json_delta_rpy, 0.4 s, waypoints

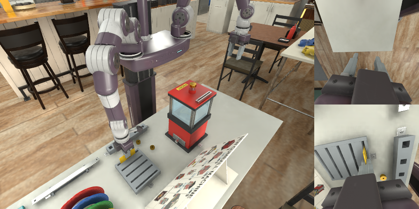R 262 -420 55, 5 0 -100, -100 1 -5, 2. L 356 312 372, 0 0 -100, -97 22 0, 50. Base. Camera 721 -618 772, -57 51 -64, 68 73 -2

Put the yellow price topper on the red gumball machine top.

{"right": {"position": {"x": -2.2, "y": -0.3, "z": 139.9}, "rotation": {"roll": -1.0, "pitch": 1.5, "yaw": 0.0}, "grip": 0.00}, "left": {"position": {"x": -0.1, "y": 0.3, "z": -0.1}}, "base": {"forward": 0.1, "left": -0.2, "turn_left": 0.0}}
